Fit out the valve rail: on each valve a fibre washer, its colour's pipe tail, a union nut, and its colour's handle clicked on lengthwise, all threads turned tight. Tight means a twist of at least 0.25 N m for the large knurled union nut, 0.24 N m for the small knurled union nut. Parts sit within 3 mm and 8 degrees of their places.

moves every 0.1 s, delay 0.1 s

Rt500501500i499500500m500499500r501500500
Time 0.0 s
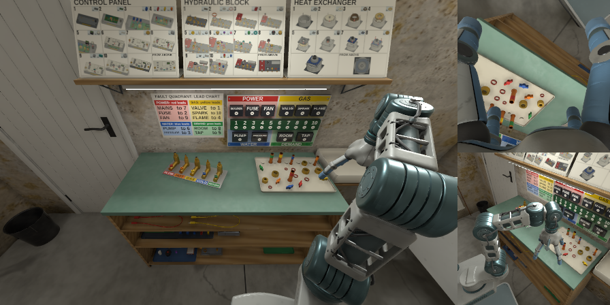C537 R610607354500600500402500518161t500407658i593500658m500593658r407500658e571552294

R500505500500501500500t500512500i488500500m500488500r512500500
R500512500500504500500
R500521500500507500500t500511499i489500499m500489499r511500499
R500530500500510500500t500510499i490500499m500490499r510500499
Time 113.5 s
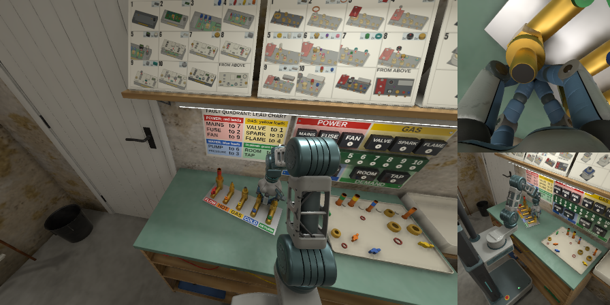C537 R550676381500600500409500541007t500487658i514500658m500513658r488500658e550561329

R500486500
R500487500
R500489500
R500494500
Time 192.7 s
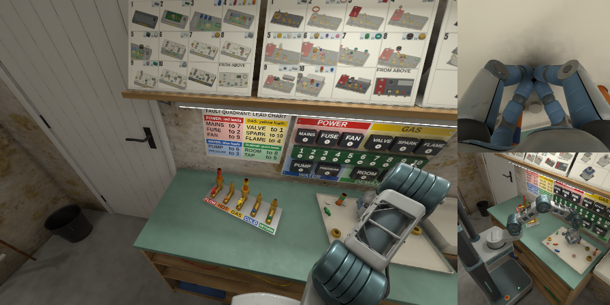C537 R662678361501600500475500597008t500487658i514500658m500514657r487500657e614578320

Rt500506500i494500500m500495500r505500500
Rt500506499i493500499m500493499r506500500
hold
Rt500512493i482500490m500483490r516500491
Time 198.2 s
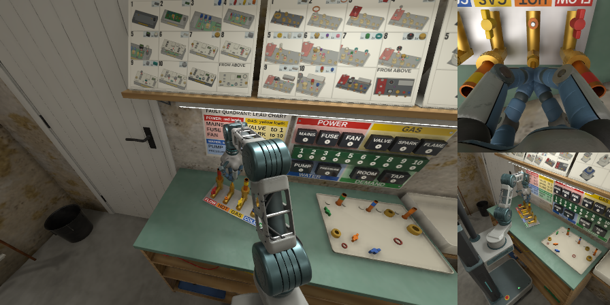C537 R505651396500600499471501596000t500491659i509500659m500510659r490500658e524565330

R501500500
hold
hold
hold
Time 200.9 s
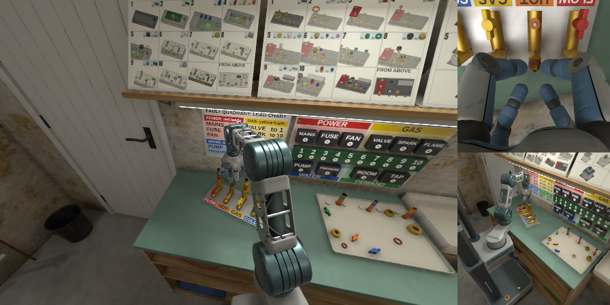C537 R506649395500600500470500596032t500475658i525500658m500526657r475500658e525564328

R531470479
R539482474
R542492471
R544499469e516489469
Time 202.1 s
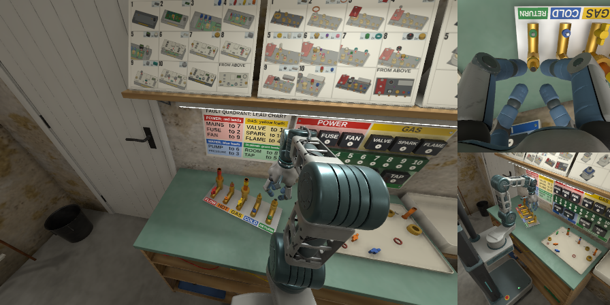C537 R555637362499600501470499596032t500475658i525500658m500526657r475500658e545552293

R543502469
R544502469
R543503470
R539507472
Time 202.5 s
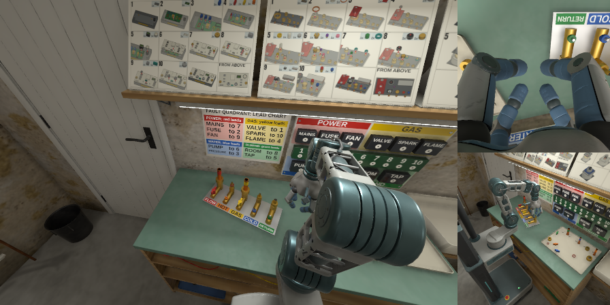C537 R574638349499600501470499596032t500475658i525500658m500526657r475500658e549553284

R534511476
R522514485
R510515494
R502510499
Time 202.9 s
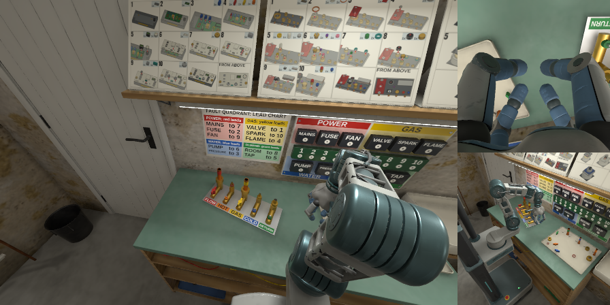C537 R587642340499600500470500596032t500475658i525500658m500526657r475500658e552554282

hold
hold
R499500500
B499500500
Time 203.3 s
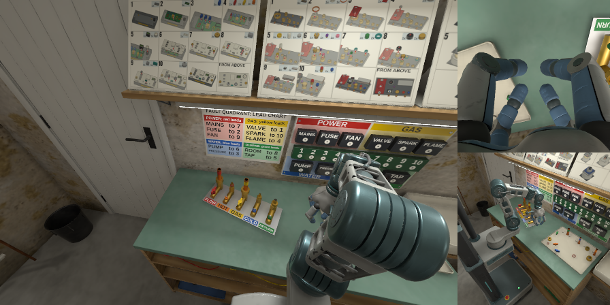C537 R588645339500600500470500596032t500475658i525500658m500526657r475500658e553553282

B493500500
B480500500
B466500500
B455500500
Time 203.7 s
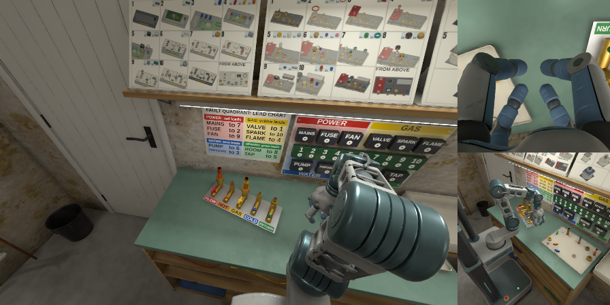C538 R588645339500600500470500596032t500475658i525500658m500526657r475500658e552553281

B447500500
B441500500
B439500500
B441500500
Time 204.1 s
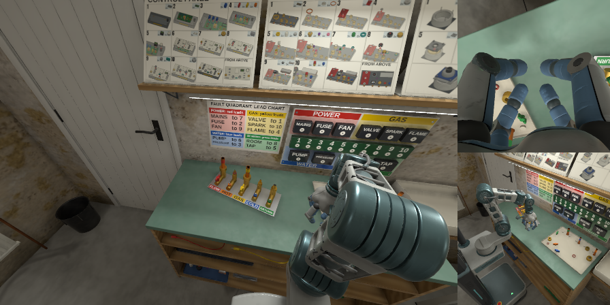C537 R588645339500600500470500596032t500475658i525500658m500526657r475500658e552553282

B447500499
B455500499
B466500500
B480500500
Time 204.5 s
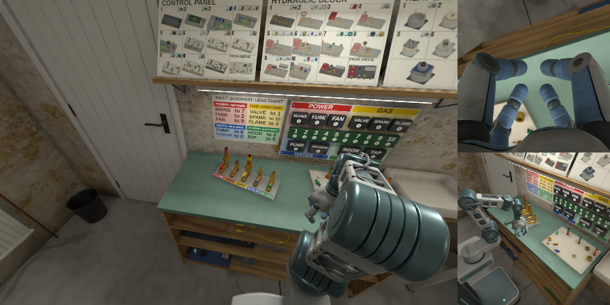C537 R588645339500600500471500596032t500475658i525500658m500526657r475500658e552553283

B493500499
B500500494
B501500486
B501500476
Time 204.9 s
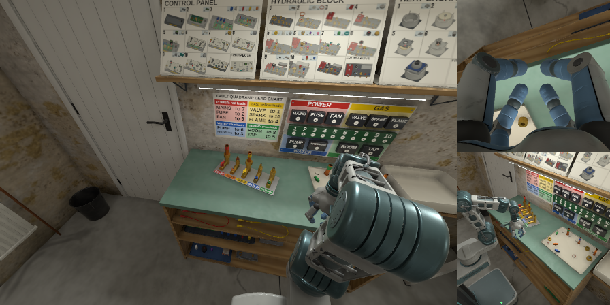C537 R588645339500600500471500596032t500475658i525500658m500526657r475500658e552553282

R501500499 B500500468
B500500461
B500500455
B500500448
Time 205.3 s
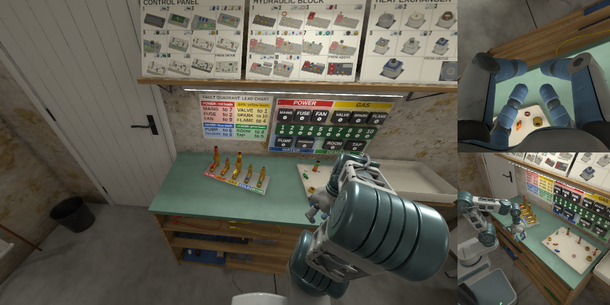C537 R588645339500600500470500596032t500475658i525500658m500526657r475500658e552553282

B500500441
R501500500 B500500436
B500500431
B500500427
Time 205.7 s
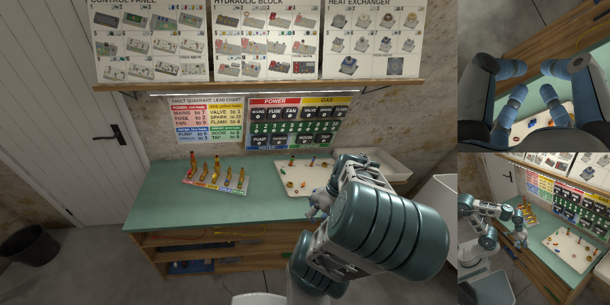C537 R588645339500600500471500596032t500475658i525500658m500526657r475500658e553553282

B500500423
B500500420
B500500418
B500500417
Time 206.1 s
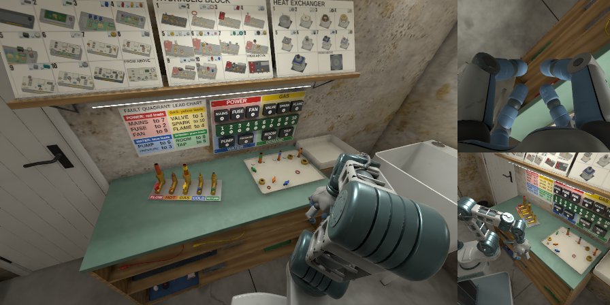C537 R588645339500600500471500596032t500475658i525500658m500526657r475500658e553553282

B500500417
B500500417
B500500419
B500500421
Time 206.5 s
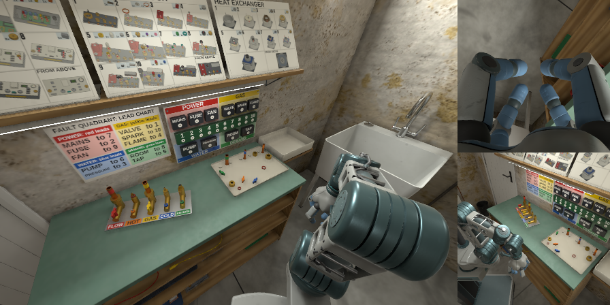C537 R588645339500600500471500596032t500475658i525500658m500526657r475500658e553553282

B500500424
B500500428
B500500433
B500500438
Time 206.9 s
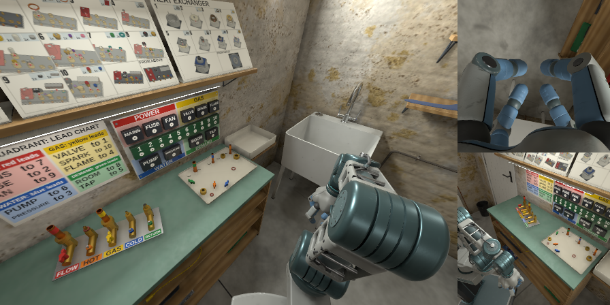C537 R588645339500600500471500596032t500475658i525500658m500526657r475500658e553553282

B500500444
B500500451
B500500458
B500500465
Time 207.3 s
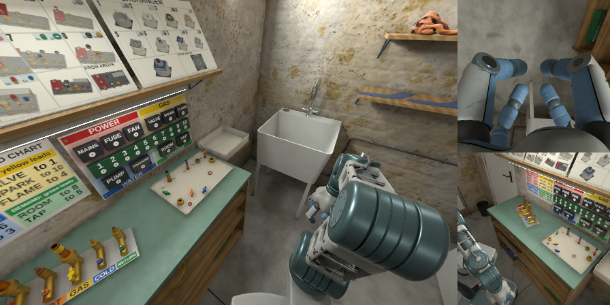C537 R588645339500600500471500596032t500475658i525500658m500526657r475500658e553553282

R499499500 B500500473
B500500481
B500501489
hold
